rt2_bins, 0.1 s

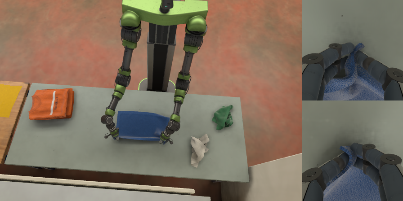R 708 -320 843, 15 0 -99, -69 -72 -10, 0, tips 0 -7 146, 12 5 148, -12 5 147. L 706 89 844, 15 0 -99, 63 -77 10, 0, tips 0 9 144, 12 -6 147, -12 -7 147. Base. Camera 1116 -14 2599, -40 -2 -91, -8 100 2

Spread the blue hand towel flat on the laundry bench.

0 130 128 127 128 128 128 255 128 128 128 128 128 128 128 128 128 129 128 127 128 128 128 255 128 128 128 128 128 128 128 128 128 128 128 128
